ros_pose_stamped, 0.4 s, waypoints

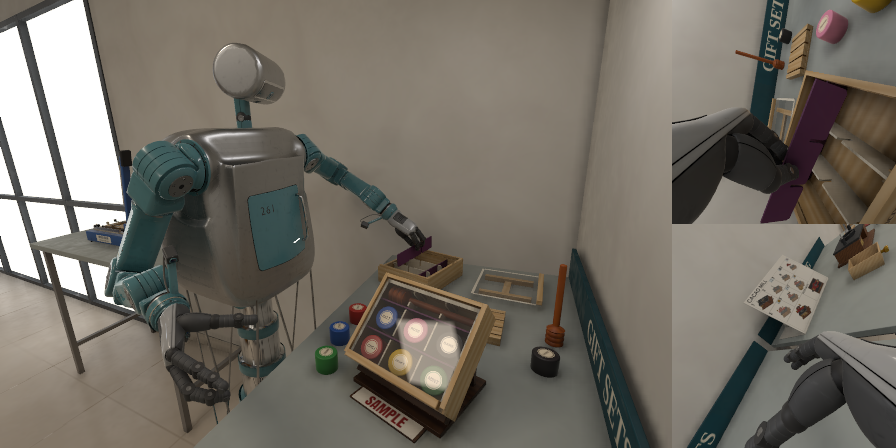R 349 -387 208, 90 41 -17, 35 -90 -27, 96, tips 15 -12 123, 21 106 124, 4 106 125. L 364 415 109, 27 44 -86, -90 43 -7, 0, tips 15 -41 123, 20 -53 125, 3 -52 125. Base. Camera 694 -676 499, -49 83 -26, 87 50 -5
right_pose: {position: {x: 0.3487, y: -0.3875, z: 0.2077}, orientation: {x: -0.761, y: -0.057, z: -0.607, w: 0.221}}
right_gripper: {position: 0.0960}
right_thumb: {thumb_x: 0.0150, thumb_y: -0.0120, thumb_z: 0.1231}
right_index: {index_x: 0.0212, index_y: 0.1056, index_z: 0.1243}
right_middle: {middle_x: 0.0040, middle_y: 0.1063, middle_z: 0.1253}
left_pose: {position: {x: 0.3638, y: 0.4153, z: 0.1090}, orientation: {x: -0.523, y: 0.809, z: 0.113, w: 0.243}}
left_gripper: {position: 0.0000}
left_thumb: {thumb_x: 0.0155, thumb_y: -0.0409, thumb_z: 0.1234}
left_index: {index_x: 0.0201, index_y: -0.0529, index_z: 0.1252}
left_middle: {middle_x: 0.0029, middle_y: -0.0520, middle_z: 0.1246}
base: {forward: 0.0000, left: 0.0000, turn_left: 0.000}

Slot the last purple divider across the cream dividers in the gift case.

right_pose: {position: {x: 0.3485, y: -0.3875, z: 0.2077}, orientation: {x: -0.761, y: -0.057, z: -0.607, w: 0.221}}
left_pose: {position: {x: 0.3627, y: 0.4113, z: 0.0960}, orientation: {x: -0.524, y: 0.809, z: 0.112, w: 0.243}}
left_gripper: {position: 0.0004}
left_thumb: {thumb_x: 0.0190, thumb_y: -0.0680, thumb_z: 0.1103}
left_index: {index_x: 0.0190, index_y: -0.0333, index_z: 0.1152}
left_middle: {middle_x: 0.0046, middle_y: -0.0429, middle_z: 0.1200}
base: {forward: -0.0001, left: 0.0004, turn_left: 0.000}
